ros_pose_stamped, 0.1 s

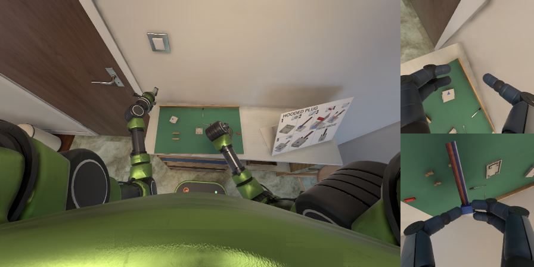R 473 -77 117, 52 18 -83, 10 96 27, 15, tips 0 -17 130, 12 15 131, -12 17 131. L 609 314 178, 58 10 -81, 76 -45 48, 53, tips 0 35 133, 12 -35 134, -12 -35 134. Camera 91 4 931, 39 2 -92, 6 -100 0
right_pose: {position: {x: 0.4728, y: -0.0770, z: 0.1169}, orientation: {x: 0.084, y: 0.954, z: 0.118, w: 0.262}}
right_gripper: {position: 0.0154}
right_thumb: {thumb_x: 0.0000, thumb_y: -0.0168, thumb_z: 0.1301}
right_index: {index_x: 0.0115, index_y: 0.0148, index_z: 0.1306}
right_middle: {middle_x: -0.0115, middle_y: 0.0166, middle_z: 0.1315}
left_pose: {position: {x: 0.6090, y: 0.3143, z: 0.1778}, orientation: {x: 0.802, y: 0.512, z: 0.284, w: 0.117}}
left_gripper: {position: 0.0531}
left_thumb: {thumb_x: 0.0000, thumb_y: 0.0355, thumb_z: 0.1327}
left_index: {index_x: 0.0115, index_y: -0.0347, index_z: 0.1337}
left_middle: {middle_x: -0.0115, middle_y: -0.0347, middle_z: 0.1337}

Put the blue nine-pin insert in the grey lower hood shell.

right_pose: {position: {x: 0.4727, y: -0.0767, z: 0.0948}, orientation: {x: 0.084, y: 0.954, z: 0.118, w: 0.262}}
right_gripper: {position: 0.0006}
right_thumb: {thumb_x: 0.0000, thumb_y: -0.0145, thumb_z: 0.1293}
right_index: {index_x: 0.0115, index_y: 0.0129, index_z: 0.1297}
right_middle: {middle_x: -0.0115, middle_y: 0.0146, middle_z: 0.1307}
left_pose: {position: {x: 0.6091, y: 0.3136, z: 0.1554}, orientation: {x: 0.802, y: 0.512, z: 0.284, w: 0.117}}
left_gripper: {position: 0.0532}
left_thumb: {thumb_x: 0.0000, thumb_y: 0.0358, thumb_z: 0.1323}
left_index: {index_x: 0.0115, index_y: -0.0346, index_z: 0.1338}
left_middle: {middle_x: -0.0115, middle_y: -0.0346, middle_z: 0.1338}
